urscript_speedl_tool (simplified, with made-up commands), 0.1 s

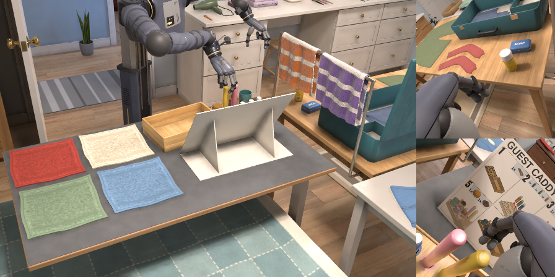R 101 811 1699, 2 100 -2, 67 -3 -74, 42, tips 15 18 125, 23 75 125, 6 75 125, -10 40 66, -22 39 59. L 271 787 2157, -1 98 -18, -94 5 34, 78, tips 15 0 124, 24 -93 126, 6 -93 125, -10 -40 66, -21 -39 59. Base. Camera 1004, 2 53 85, 100 -3 0

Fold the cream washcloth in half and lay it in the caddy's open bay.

right: speedl(in_tool([0.000, 0.001, -0.063, 0.00, 0.00, 0.00]), a=5)
right: rq_move(141)
right: set_thumb([0.000, 0.000, 0.000])
right: set_index([0.000, 0.000, 0.000])
right: set_middle([0.000, 0.000, 0.000])
right: set_ring([0.000, 0.000, 0.000])
right: set_little([0.000, 0.000, 0.000])
left: speedl(in_tool([0.000, 0.000, 0.000, 0.00, 0.00, 0.00]), a=5)
left: rq_move(48)
left: set_thumb([0.000, 0.000, 0.000])
left: set_index([0.000, 0.000, 0.000])
left: set_middle([0.000, 0.000, 0.000])
left: set_ring([0.000, 0.000, 0.000])
left: set_little([0.000, 0.000, 0.000])
set_base([0.000, 0.000, 0.00])
